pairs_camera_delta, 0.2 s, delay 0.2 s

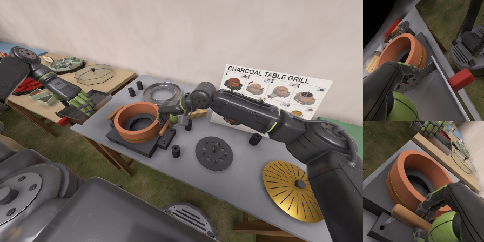R -62 14 519, -14 63 77, -90 -40 16, 13, tips 15 32 124, 24 60 126, 6 60 125, -10 43 56, -22 42 51. L -457 -49 539, 1 66 76, -94 -25 24, 96, tips 15 21 120, 21 -114 121, 5 -111 124, -13 -110 120, -28 -100 104. Base. Head 23 48. Camera 519, 0 -67 -75

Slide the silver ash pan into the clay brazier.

R: position x=-1 y=+1 z=+2 rotation rx=+0.3 ry=+0.0 rz=+0.0 grip=-13 thumb thumb_x=+2 thumb_y=+15 thumb_z=-5 index index_x=-2 index_y=-9 index_z=-3 middle middle_x=+0 middle_y=-7 middle_z=-3 ring ring_x=+0 ring_y=+0 ring_z=+0 little little_x=+0 little_y=+0 little_z=+0 | L: position x=+0 y=+0 z=+0 rotation rx=+0.1 ry=+0.0 rz=+0.0 thumb thumb_x=-5 thumb_y=-42 thumb_z=+5 index index_x=-1 index_y=+37 index_z=+8 middle middle_x=+1 middle_y=+16 middle_z=+1 ring ring_x=+1 ring_y=+15 ring_z=+4 little little_x=+0 little_y=+0 little_z=+0 | base forward=+0 left=+0 turn_left=+0.0 | head pan=-0.1 tilt=+0.0
